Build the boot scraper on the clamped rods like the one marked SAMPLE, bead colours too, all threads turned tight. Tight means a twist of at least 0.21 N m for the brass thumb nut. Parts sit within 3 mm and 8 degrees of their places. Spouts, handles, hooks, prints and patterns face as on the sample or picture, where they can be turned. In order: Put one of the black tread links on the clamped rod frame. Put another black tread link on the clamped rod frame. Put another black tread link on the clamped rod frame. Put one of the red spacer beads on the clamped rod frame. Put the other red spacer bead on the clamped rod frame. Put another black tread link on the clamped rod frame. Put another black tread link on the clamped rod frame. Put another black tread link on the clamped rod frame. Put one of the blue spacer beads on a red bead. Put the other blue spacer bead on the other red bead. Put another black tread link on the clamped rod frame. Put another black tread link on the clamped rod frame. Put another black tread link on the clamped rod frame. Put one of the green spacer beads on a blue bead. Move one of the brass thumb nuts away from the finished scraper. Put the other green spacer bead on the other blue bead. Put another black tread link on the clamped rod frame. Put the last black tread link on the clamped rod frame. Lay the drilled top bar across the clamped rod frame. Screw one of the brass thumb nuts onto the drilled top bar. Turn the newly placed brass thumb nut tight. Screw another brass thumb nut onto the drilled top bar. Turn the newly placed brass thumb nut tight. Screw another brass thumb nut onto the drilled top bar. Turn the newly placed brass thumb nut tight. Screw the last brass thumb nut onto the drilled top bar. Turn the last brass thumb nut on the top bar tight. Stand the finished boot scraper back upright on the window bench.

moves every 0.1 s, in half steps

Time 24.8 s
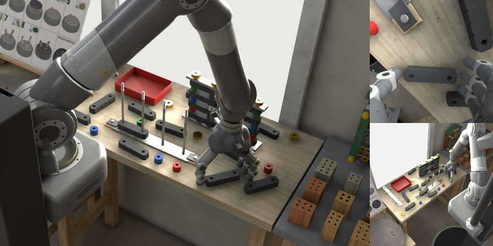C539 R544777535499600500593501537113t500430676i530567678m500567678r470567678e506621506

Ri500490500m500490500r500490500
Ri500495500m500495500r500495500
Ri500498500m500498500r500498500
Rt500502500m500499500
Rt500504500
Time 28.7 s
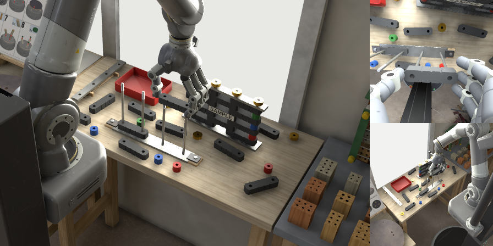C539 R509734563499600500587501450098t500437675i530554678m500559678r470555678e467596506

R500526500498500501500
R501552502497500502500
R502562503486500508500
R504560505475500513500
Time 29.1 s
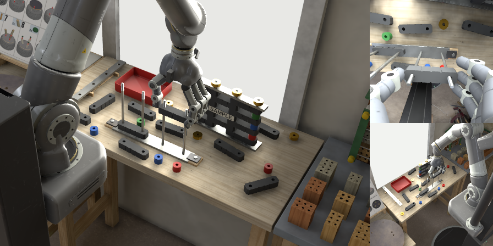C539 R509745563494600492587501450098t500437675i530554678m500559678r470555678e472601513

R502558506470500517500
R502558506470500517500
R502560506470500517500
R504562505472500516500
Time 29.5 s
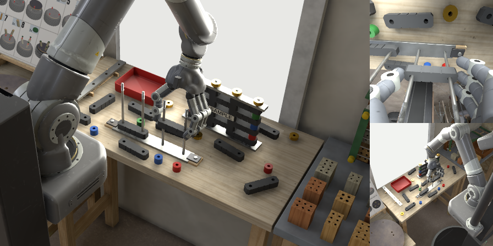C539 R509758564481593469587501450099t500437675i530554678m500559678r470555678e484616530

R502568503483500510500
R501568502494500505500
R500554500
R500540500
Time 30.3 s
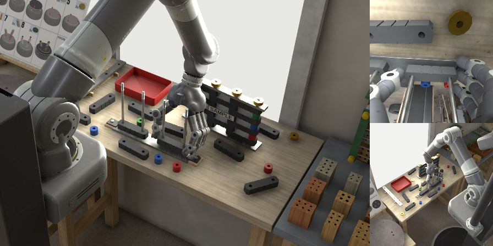C539 R509773564478591464587501450099t500437675i530555678m500559678r470555678e490631540

Rt500501500m500499500
Rt500499500m500501500r500501500
Rt500497500i500502500m500502500r500503500
Rt500496500i500504500m500503500r500504500
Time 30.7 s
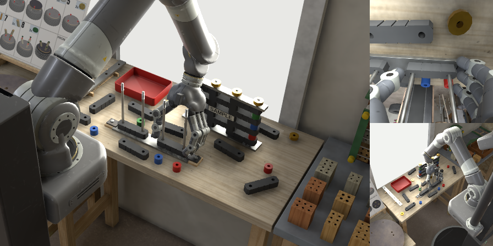C539 R509773564478591464587501450102t500436675i530555678m500561678r470556678e490631540

Rt500495500i500506500m500504500r500505500
Rt500493500i500513500m500508500r500511500
Rt500495500i500510500m500506500
Rt500497500
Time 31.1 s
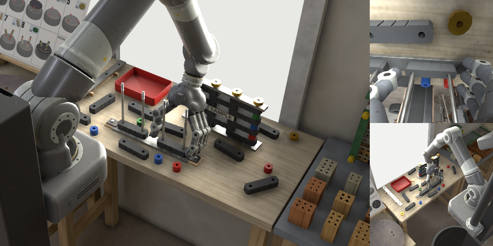C539 R509773564478591464587501450115t500430676i530567678m500568678r470566678e490631540

Rt500499500m500501500
hold
hold
R500496500
R500476500
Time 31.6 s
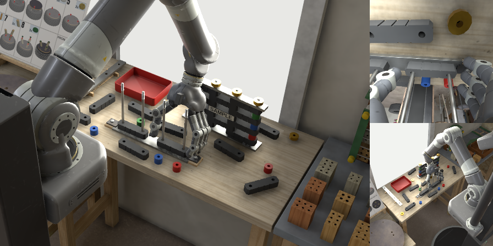C539 R509772564478591464587501450115t500429676i530567678m500568678r470567678e490631540

R500450500502500499500e491466477
R499430498508500494500
R499420496516500491500
R495420494525500487500
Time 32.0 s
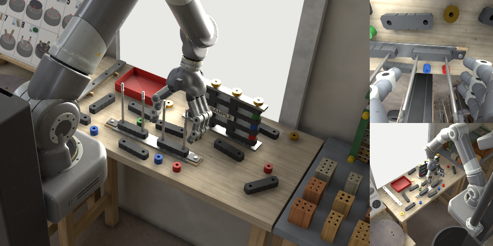C539 R509757564483595473587501450115t500429676i530568678m500568678r470567678e485618532

R495424494533500481500
R495428494536500478500
R497428492533502481500
R499422496522502489500
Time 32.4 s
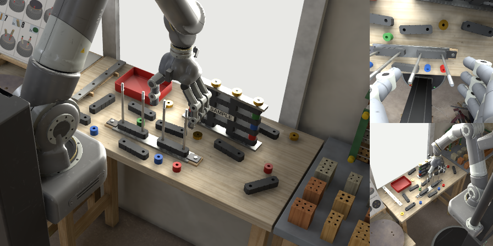C539 R509740563498600498586501450115t500429676i530568678m500568678r470567678e471600513

R502420499509498496500
R516442501502484499500
R528468502498466501500
R536490501498444501500
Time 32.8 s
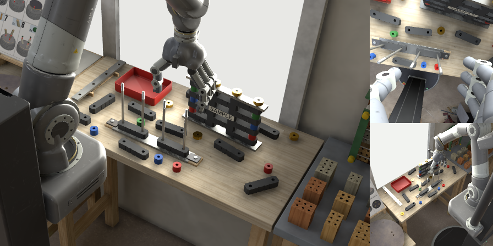C539 R513729563499600500594501467115t500429676i530568678m500568678r470567678e466595505

R536502501500426500500
R530504500500418500500
R526504501500416500500
R523506501500416500500e529510492
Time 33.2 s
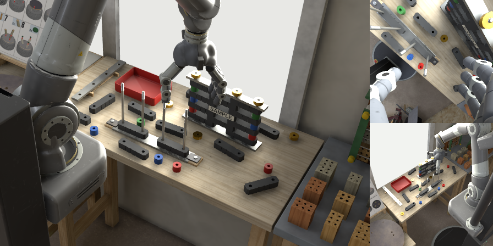C539 R519730563499600499595501530115t500429676i530568678m500568678r470567678e471597504

R524506499502418499500e529510489
R523506498502418499500e526508491
R520506500500418500500e527508493
R521506502500418500500
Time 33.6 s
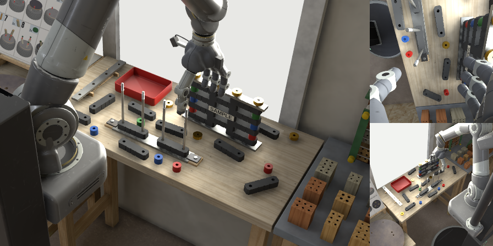C539 R524731563500600500559500581115t500429676i530568678m500568678r470567678e478599502

R523508501500418500500
R522506499502418499500
R523506501502418499500
R523506501500418500500
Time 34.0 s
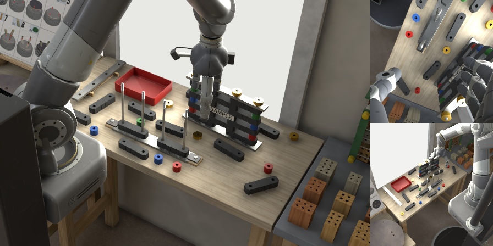C539 R529733563500600501498499600115t500429676i530568678m500568678r470567678e484602500

R524508499500416500500
R527510500500416500500
R530510500500420500500
R543520501500428500500
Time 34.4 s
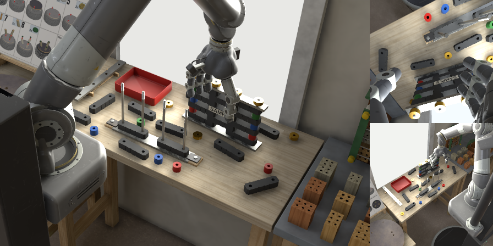C539 R536735563500600500439499580115t500429676i530568678m500568678r470567678e491605498

R558534502502440499500
R563562501502466499500e565554504
R558586502e566564516
R538598502e555562524
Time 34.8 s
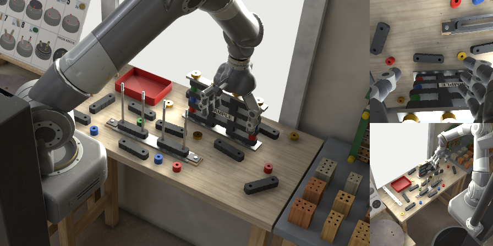C539 R549750564499600501424499565115t500429676i530568678m500568678r470567678e505617499

R516596501e542552527
R503578500e528540522
R498556501500500497500e517530517
R498530501
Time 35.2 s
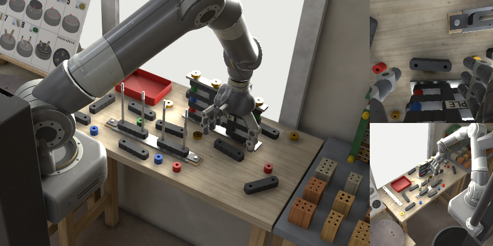C539 R550766564499600500424499565115t500429676i530568678m500568678r470567678e513627503

hold
R499498498
hold
hold
hold
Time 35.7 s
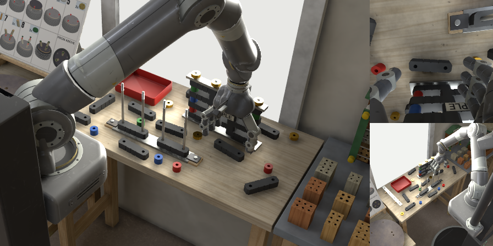C539 R550766564500600501424500565115t500429676i530568678m500568678r470567678e513627504

R502518499
R502536499498500501500
R500540500
R500536500
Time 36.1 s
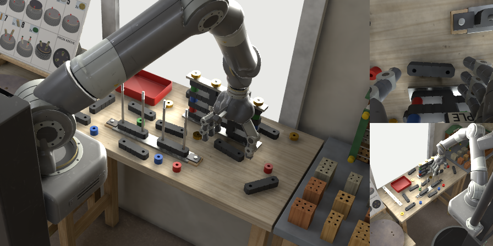C539 R550773564499600500424500565115t500429676i530568678m500568678r470567678e515631506

R499528498
R499518498
R500508500
hold
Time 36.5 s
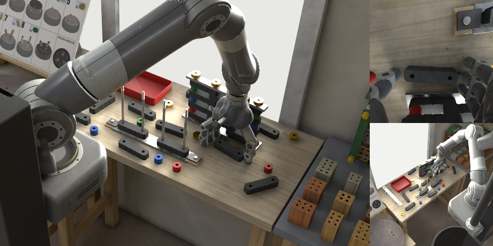C539 R550777564499600500424500565115t500429676i530568678m500568678r470567678e516634507

hold
Rt500506500i500496500m500495500r500496500
Rt500507500i500489500m500489500r500490500
Rt500506500i500490500m500494500r500490500
Ri500495500m500494500r500495500
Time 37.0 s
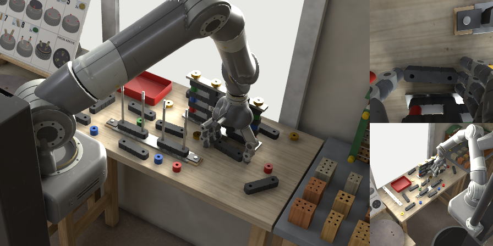C539 R550777564500600500424500565102t500435676i530559678m500560678r470560678e516634507

Ri500498500r500497500
Rt500502500
Rt500504500m500499500r500499500
Rt500502500
Rt500506501i500497500m500496500r500498500
Rt500510501i500495500m500493500r500495500
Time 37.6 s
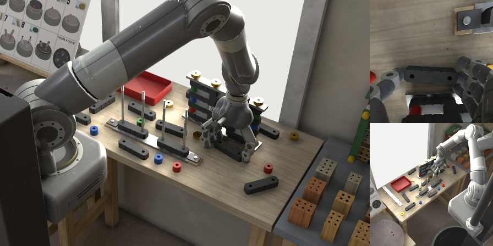C539 R550777563500600500424500565098t500437676i530556678m500559678r470556678e516634507

R500494500t500512500i500494500m500492500r500494500
R500464500t500509500i500496500r500496500
R500428500i500497500m500491500r500497500
R500398500t500504500i500499500m500492500r500499500
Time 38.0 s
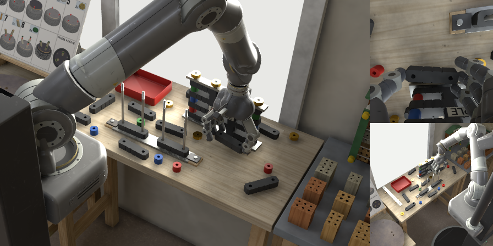C539 R550766564500600500424500565096t500440676i530551678m500560678r470551678e514629505

R497386500t500503500i500501500m500493500
R484384502t500502500r500501500
R466388505t500501500i500502500m500494500r500502500
R438404510
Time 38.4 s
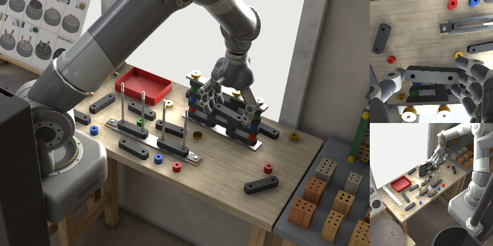C539 R545741564500600500424500565097t500439676i530553678m500560678r470552678e502614499

R419424515498506501500t500501500r500502500
R416446514498530501500i500501500m500495501
R424464511500556500500
R439476508500574500500i500501500
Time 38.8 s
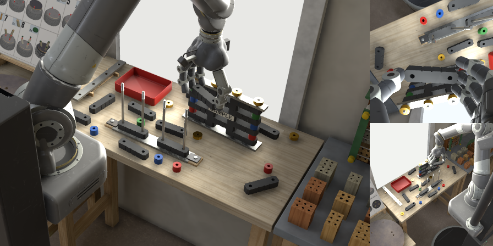C539 R527730567501600500447500585098t500438676i530553678m500559678r470554678e487603498

R451480508500582503500r500501500
R459484508500584503500i500501500m500496500e468484506
R462486506500584500500
R464484504500584500500t500501500
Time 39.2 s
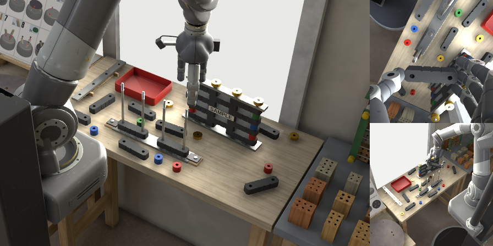C539 R518726568501600500509500600098t500438676i530554678m500559678r470554678e478599500

R464484504500584503500
R465486506501582502500
R466488505500582500500t500502500
R466486505500584500500
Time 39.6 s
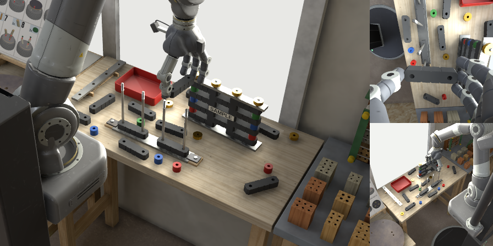C539 R510723569500600500567500574098t500437676i530554678m500559678r470554678e470596501

R465486506500584500500
R464488504500584500500
R462492506500584500500
R459496505500584500500
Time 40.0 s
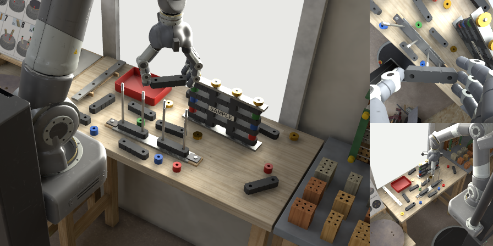C539 R502721571500600500598500517098t500437676i530554678m500559678r470554678e463594501

R458502506500582500500
R462514506500578500500
R469526505500572500500
R478536504501554502500
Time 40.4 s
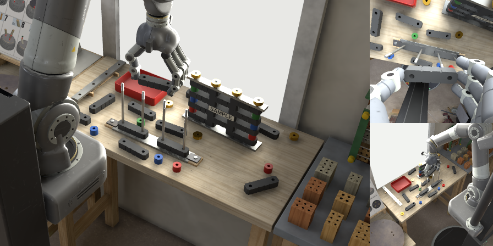C539 R494725572500600500592500461098t500437676i530554678m500559678r470554678e459593503

R488536501501536502500
R497522500500518500500
hold
hold
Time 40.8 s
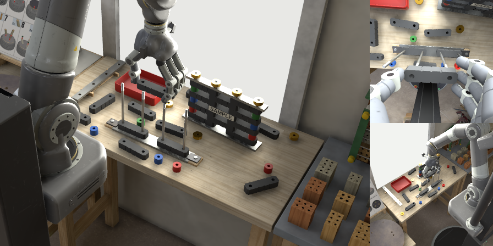C539 R493729572500600500587500450098t500437676i530554678m500559678r470554678e460594506

hold
hold
R502508499500502500500
R502514499
R502514499
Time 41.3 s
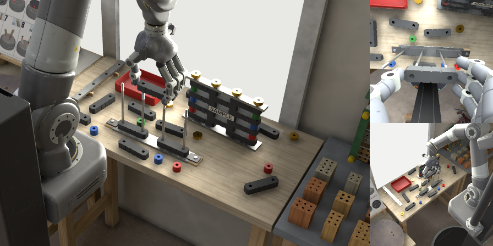C539 R493731572500600500586500450098t500437676i530554678m500559678r470554678e461595507

R500512500e512504506
R500512500e512504506
R500512500499500498500e508504507
hold
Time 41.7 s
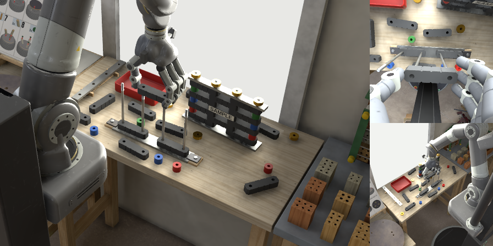C539 R493734572500600499586499450098t500437676i530554678m500559678r470554678e463596508

hold
hold
R502500499
hold
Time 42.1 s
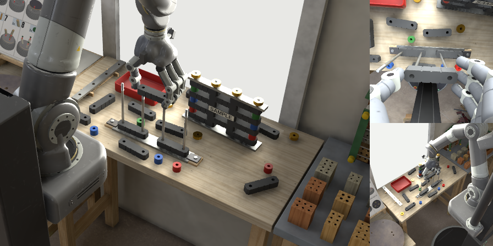C539 R493734572501600499586499450098t500437676i530554678m500559678r470554678e463596508

R502500499
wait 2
R500500500
hold
R500504500
R500526500498500501500
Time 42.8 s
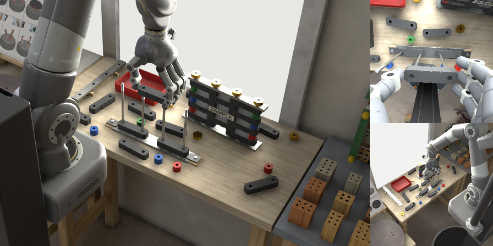C539 R493735572501600499586499450098t500437676i530554678m500559678r470554678e463596508

R500550500495500504500
R502558503487500509500
R504556505478500514500
R504556505473500514500
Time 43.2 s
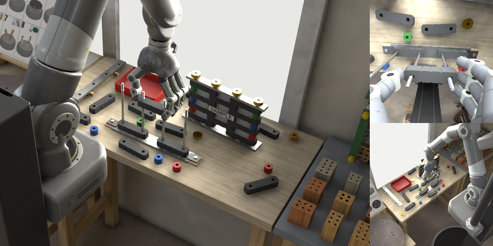C539 R494746572494599489586500450099t500437676i530554678m500559678r470554678e472603519

R502556503472500516500
R502556503472500516500
R502556503473500514500
R502558503481500511500
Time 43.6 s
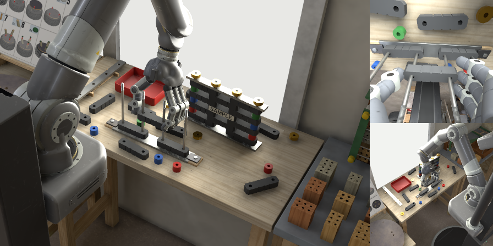C539 R494759572482593468586499450099t500437676i530554678m500559678r470554678e482619535

R502558503490500507500
R500548500
R500534500500500500500
R500518500
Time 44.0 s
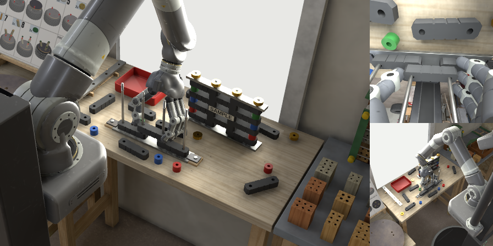C539 R494770572479591463586500450099t500437676i530554678m500559678r470554678e486628542

hold
hold
hold
hold
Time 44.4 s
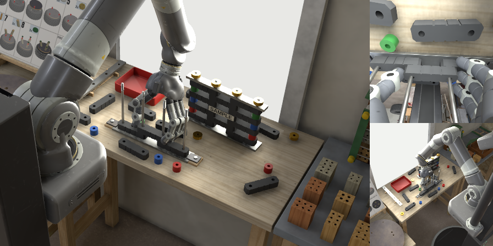C539 R494770572479591464586500450099t500437676i530554678m500559678r470554678e486629542

hold
hold
R498498501
hold
hold
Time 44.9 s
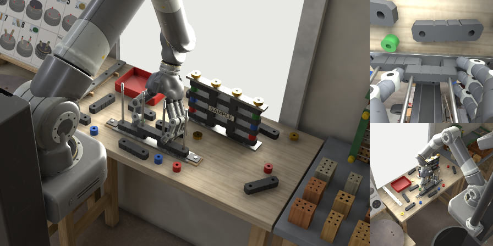C539 R494770573479591464586500450099t500437676i530554678m500559678r470554678e486629542

hold
Rt500501500m500498500
Rt500499500m500500501
Rt500498500i500502500m500502500r500502500
Rt500497500i500503500m500503500r500503500
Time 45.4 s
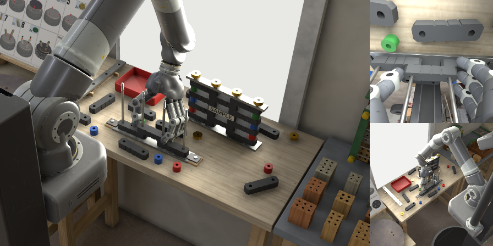C539 R494770573479591464586500450101t500436676i530555678m500561679r470555678e486629542

Rt500496500i500505500m500504500r500505500
Rt500493500i500511500m500508500r500511500
Rt500495500i500510500m500505500r500510500
Rt500498500
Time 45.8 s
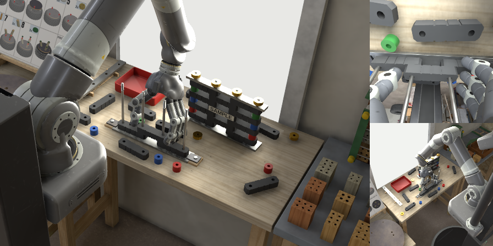C539 R494770573479591464586500450113t500430676i530565678m500567679r470565678e486629542

hold
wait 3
R500484500e503492490
R500452500
R499428496508500494500e486442451
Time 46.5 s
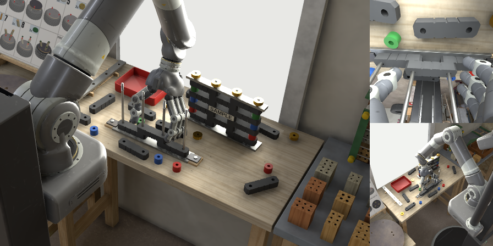C539 R494765573479591464586500450113t500431676i530566678m500567679r470566678e485625539

R497420492524500485500e483414413
R497418492536500478500e476402389
R495418494541500478500e461408382
R495416494536500481500e448420392
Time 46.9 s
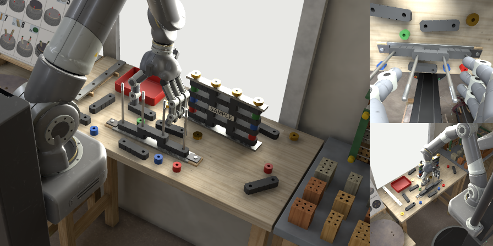C539 R494747572494599487586499450113t500431676i530566678m500567679r470566678e479606517

R495408496523500488500e439438413
R497420500512500493500
R500458500
hold
